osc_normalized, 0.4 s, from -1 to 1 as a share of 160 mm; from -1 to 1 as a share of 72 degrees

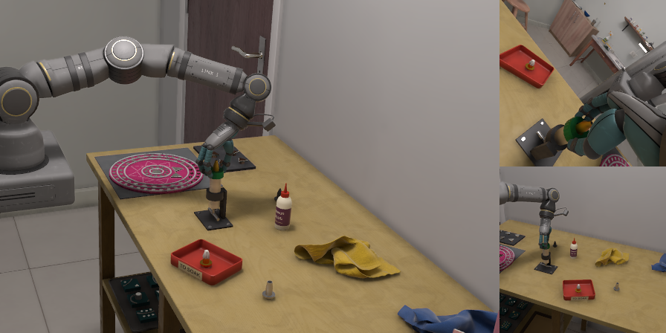R 495 -148 931, 0 0 -100, -99 -14 0, 29, tips 9 19 104, 21 59 105, 5 60 105. Base. Camera -99 -1589 1618, 39 83 -39, 91 -40 7

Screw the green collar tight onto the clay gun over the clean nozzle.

[0.005, -0.003, 0.005, -0.004, -0.001, -0.122, 0.67, 0.000, 0.000, 0.000, 0.000, 0.000, 0.000, 0.000, 0.000, 0.000, 0.000, 0.000, 0.000]
